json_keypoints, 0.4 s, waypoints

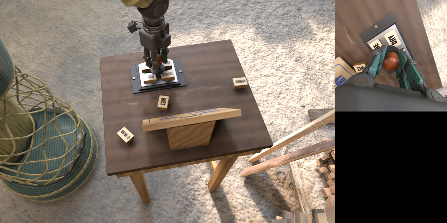R 695 136 84, 0 0 -100, 45 89 0, 33. Base. Camera 842 -423 753, -10 48 -87, 98 18 -1
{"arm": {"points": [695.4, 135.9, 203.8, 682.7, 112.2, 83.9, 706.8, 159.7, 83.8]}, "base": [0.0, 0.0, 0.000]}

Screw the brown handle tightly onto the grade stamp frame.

{"arm": {"points": [696.5, 136.6, 203.5, 677.0, 129.5, 83.5, 715.8, 142.2, 83.4]}, "base": [0.1, 0.0, 0.000]}
